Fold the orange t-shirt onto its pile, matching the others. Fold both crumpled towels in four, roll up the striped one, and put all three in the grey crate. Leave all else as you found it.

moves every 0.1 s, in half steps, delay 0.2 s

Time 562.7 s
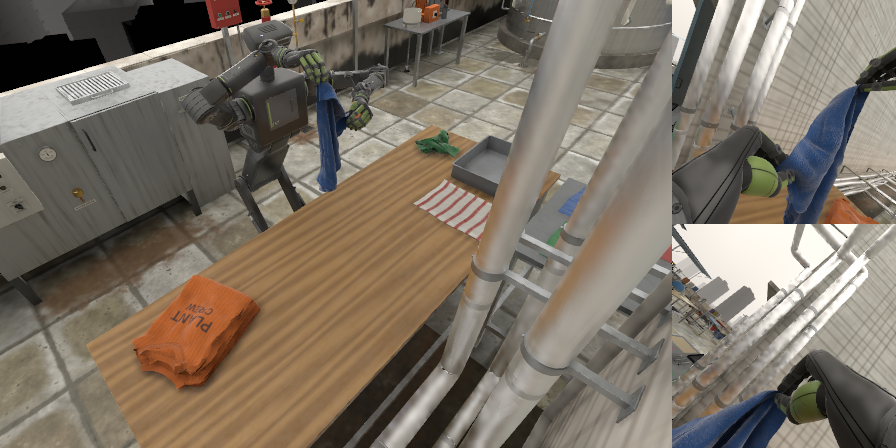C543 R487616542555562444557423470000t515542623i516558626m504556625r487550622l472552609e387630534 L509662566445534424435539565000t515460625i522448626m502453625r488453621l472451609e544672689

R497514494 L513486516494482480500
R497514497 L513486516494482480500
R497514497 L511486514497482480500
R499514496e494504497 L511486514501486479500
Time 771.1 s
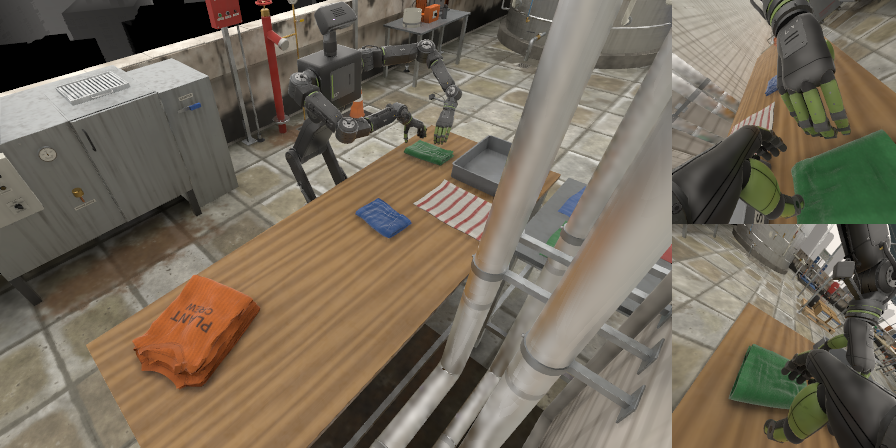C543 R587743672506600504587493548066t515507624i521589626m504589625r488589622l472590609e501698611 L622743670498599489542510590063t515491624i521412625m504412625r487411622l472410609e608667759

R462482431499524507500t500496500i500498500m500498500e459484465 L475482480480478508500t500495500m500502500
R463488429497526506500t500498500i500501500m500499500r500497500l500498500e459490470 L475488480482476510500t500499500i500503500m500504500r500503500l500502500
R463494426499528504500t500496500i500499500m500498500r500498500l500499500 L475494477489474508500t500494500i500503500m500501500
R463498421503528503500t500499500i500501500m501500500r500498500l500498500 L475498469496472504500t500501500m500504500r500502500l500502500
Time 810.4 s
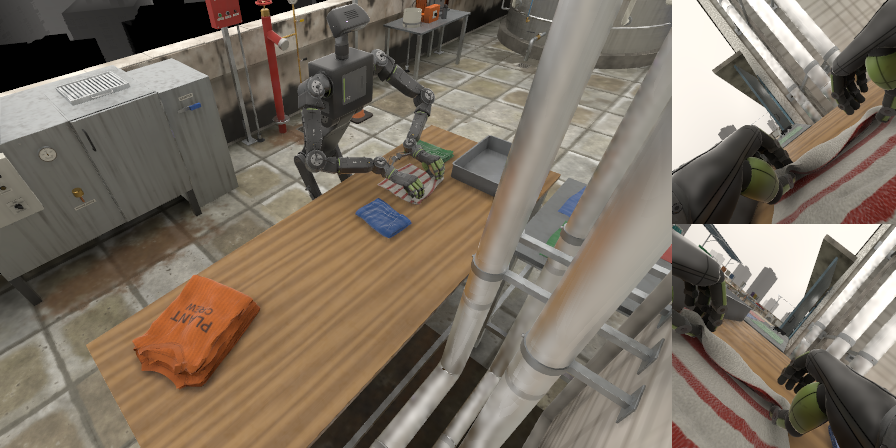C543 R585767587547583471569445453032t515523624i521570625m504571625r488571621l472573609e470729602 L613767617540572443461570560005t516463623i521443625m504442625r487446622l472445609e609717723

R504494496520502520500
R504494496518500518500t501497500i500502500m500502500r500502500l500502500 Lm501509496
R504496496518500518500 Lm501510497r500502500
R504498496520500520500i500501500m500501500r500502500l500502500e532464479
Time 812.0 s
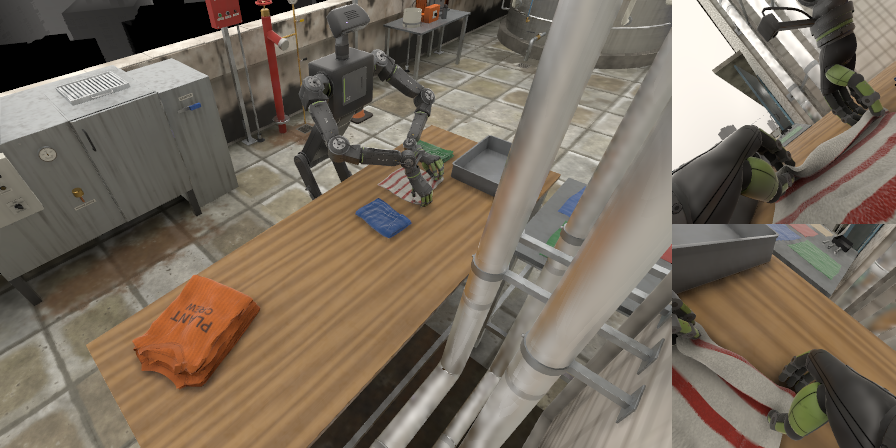C543 R588770584491596525579523443041t515519624i521575625m504576625r488573622l473575610e497708593 L613767617540572443461570560003t513462624i522445626m504443627r487450622l472450609e609717723

hold
Ri500501500 Lt505470486i493514494m500513494r500503499l500501500
hold
Li493515493
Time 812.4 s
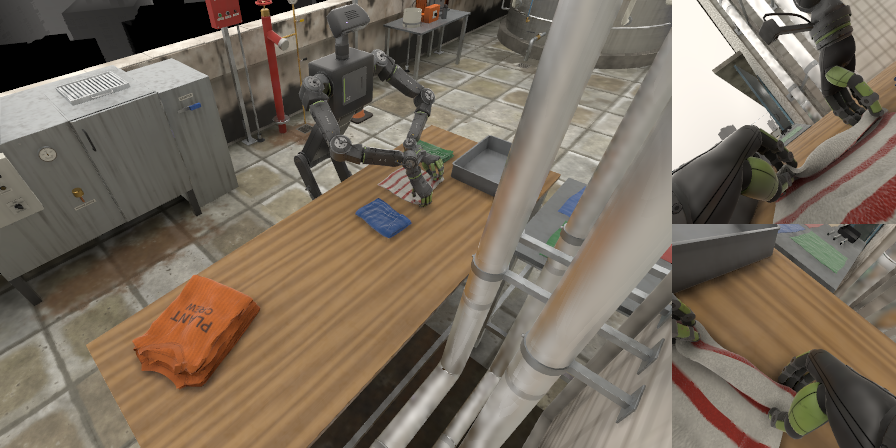C543 R588770584488595528578526443039t515520624i522574625m504574625r488575622l473576610e498708593 L613767617540572443461570560001t514462624i527448625m504443627r487450622l472450609e609717723

R499498501
Li496517492
hold
Lt508472487i499516493m502512494r501502499l500499500
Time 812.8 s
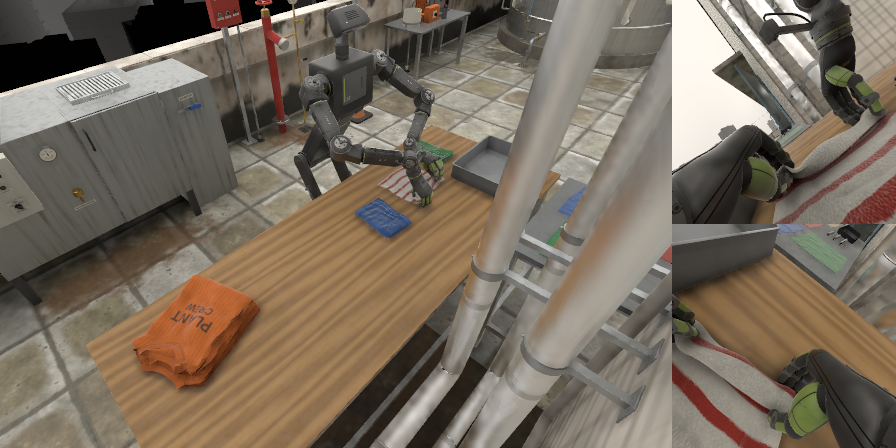C543 R588770584488595528578526443040t515519624i521574625m504574625r488575622l473576610e498708593 L613767617540572443461570560002t511462623i520446626m503443627r487451622l472451609e609717723

Lt506483493i500508496m502506496r500496500l499495500
Lt505500499i501496499m501498498r501495498l499490500
Lt505508501i501491500m501495498r501490499l500488500
Lt505509501i500491500r501492499l501490500
Lt503508501i500493500m500497499r500491500l501493500
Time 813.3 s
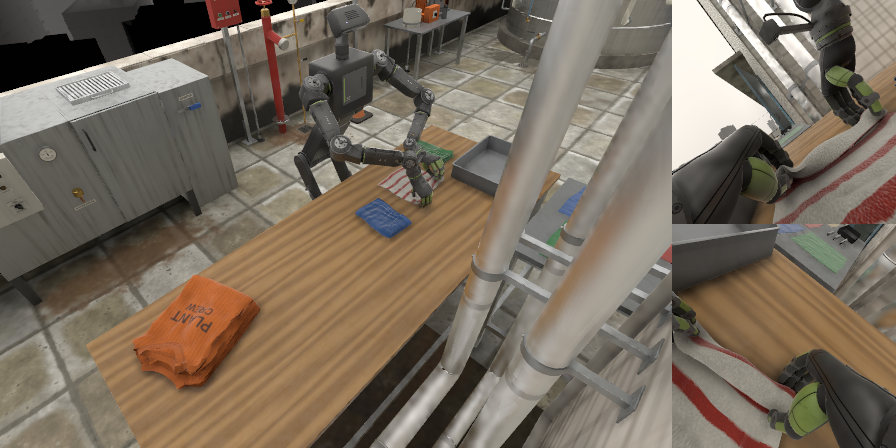C543 R588770584488595528578526443040t515519624i521574625m504574625r488575622l473576610e498708593 L613767617540572443461570560009t514464623i521441625m504439625r488445621l472441609e609717723

Lt500503500i500497500m500499500
Lt499500500i500501500
Lr500500501
Lt500499500i500501500
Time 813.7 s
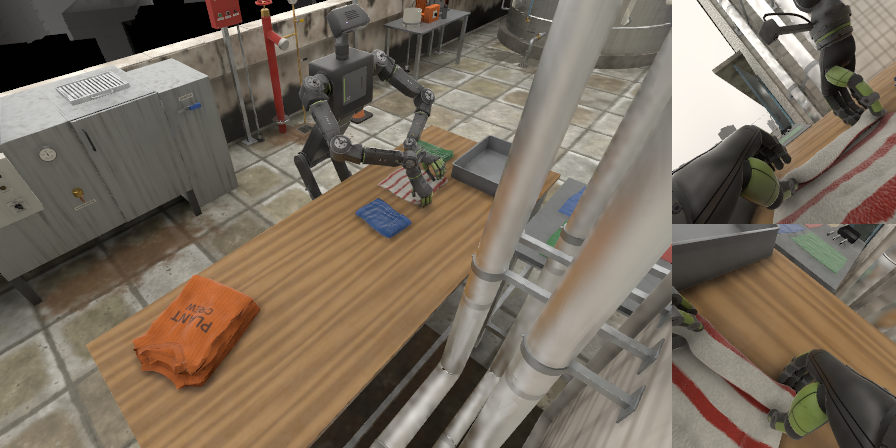C543 R588770584488595528578526443040t515519624i521574625m504574625r488575622l473576610e498708593 L613767617540572443461570560020t515471624i521436625m504436625r488436621l473434609e609717723

L499498501501500501500t500499500
L497496503504500504500
L497492503508500508500t500504500i500496500m500496500r500496500l500496500
L497490503514500514500
L499492501517500517500t500506500i500494500m500494500r500494500l500494500
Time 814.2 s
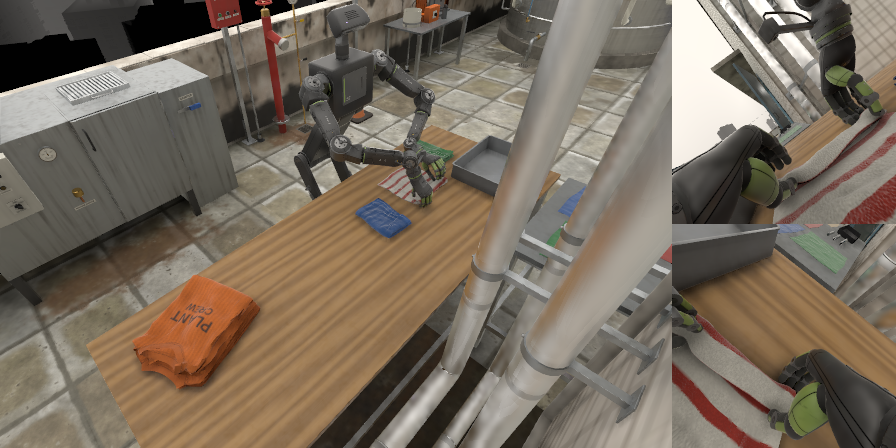C543 R588770584488595528578526443040t515519624i521574625m504574625r488575622l473576610e498708593 L613767617539573444460568561018t515470624i521437625m504436625r488436622l473434609e609716724

L500494500518500516500
L503496497518500516500t500505500i500495500m500495500r500495500l500495500
L504494496517500517500
L506496494517500517500t500505500i500495500m500495500r500495500l500495500e514466480
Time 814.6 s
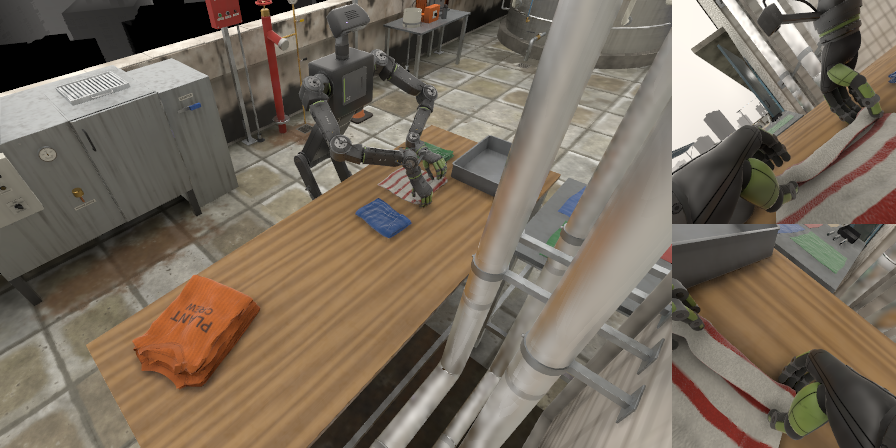C543 R588770584488595528578526443040t515519624i521574625m504574625r488575622l473576610e498708593 L613766617529584455452554569031t515476624i521430625m504430625r488430622l473428609e613710723

L507496493517500517500
L506496492518500518500t500505500i500495500m500495500r500495500l500495500
L507496493518500518500
L506496494517500517500t500503500
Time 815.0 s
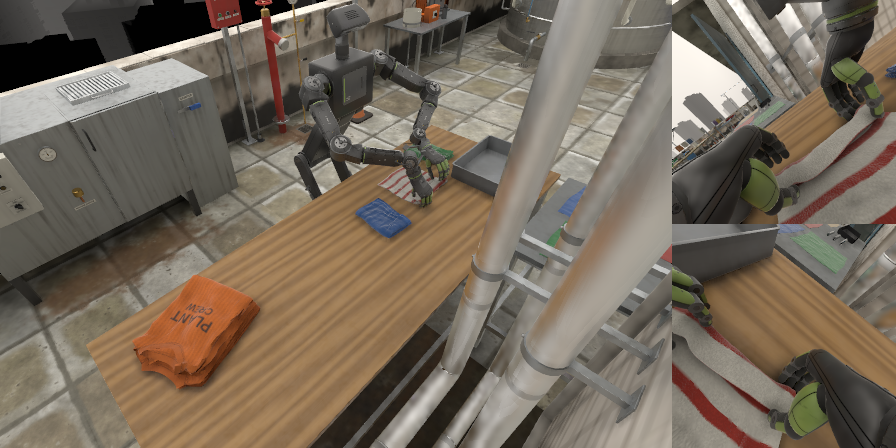C543 R588770584488595528578526443040t515519624i521574625m504574625r488575622l473576610e498708593 L614766616517593466446538575042t515481624i521425625m504424625r488424622l473422609e615703719

L504498496517500517500l500499500
L504500496518500516500
L504502496518500516500
L504504496518500518500i500499500r500499500l500499500e500468469
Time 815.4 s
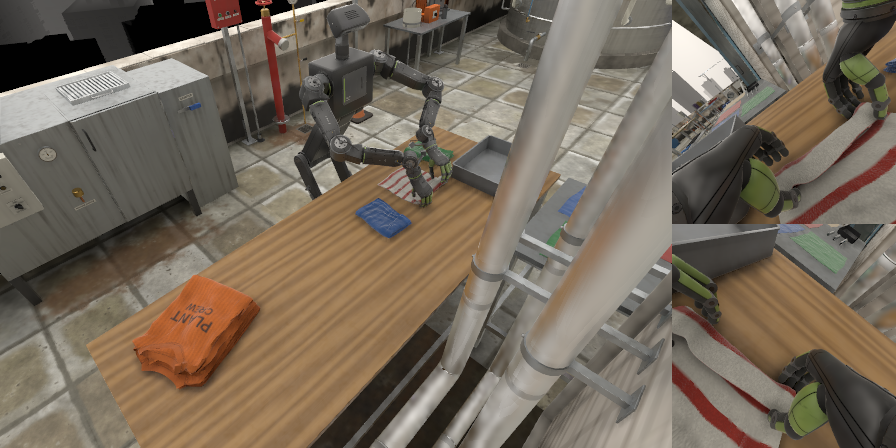C543 R588770584488595528578526443040t515519624i521574625m504574625r488575622l473576610e498708593 L615766615504598479442520579048t515485624i521422625m504422625r488422622l473419609e617697714

L504504496518500518500
L504504496517500517500
L501506496517500517500
L501506499517500517500t500498500i500501500r500501500l500502500
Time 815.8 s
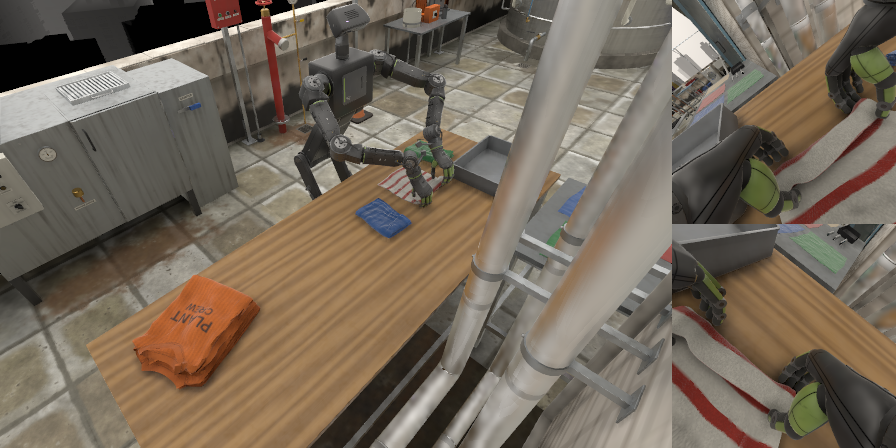C543 R588770584488595528578526443040t515519624i521574625m504574625r488575622l473576610e498707594 L616768614491599492440501580048t515485624i521421625m504422625r488421622l473418610e616691708

L501504499517500517500t501493500i500503500m500501500
L500504500516500516500t500498500i500501500r500503500l500503500
L499502501513500513500t501490499i500505500m500503500r500506500l500506500
L496502501508500508500t500502500i500501500m500502500r500501500l500501500
